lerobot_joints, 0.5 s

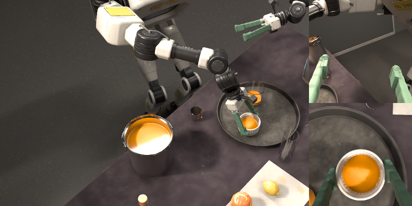R joints 139 -2 -110 58 -54 8 -57, 795 46 39, 39 27 -88, 56 -83 -1, 91. L joints 84 67 -34 118 -48 54 -142, 455 200 204, -20 -96 -19, -86 26 -43, 124. Torso joints 307. Camera 1684 -681 1585, -59 21 -78, 42 91 -7
{"right_j1.pos": 138.6, "right_j2.pos": -1.9, "right_j3.pos": -109.6, "right_j4.pos": 58.0, "right_j5.pos": -53.9, "right_j6.pos": 7.9, "right_j7.pos": -57.5, "right_grip.pos": 73, "left_j1.pos": 83.7, "left_j2.pos": 67.5, "left_j3.pos": -34.2, "left_j4.pos": 117.8, "left_j5.pos": -48.3, "left_j6.pos": 53.8, "left_j7.pos": -141.9, "left_grip.pos": 100, "t1.pos": 307.1}

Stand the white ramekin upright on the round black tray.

{"right_j1.pos": 138.3, "right_j2.pos": -1.6, "right_j3.pos": -109.5, "right_j4.pos": 59.0, "right_j5.pos": -53.4, "right_j6.pos": 6.7, "right_j7.pos": -57.1, "right_grip.pos": 92, "left_j1.pos": 83.7, "left_j2.pos": 67.5, "left_j3.pos": -34.2, "left_j4.pos": 117.8, "left_j5.pos": -48.3, "left_j6.pos": 53.8, "left_j7.pos": -141.9, "left_grip.pos": 100, "t1.pos": 307.1}
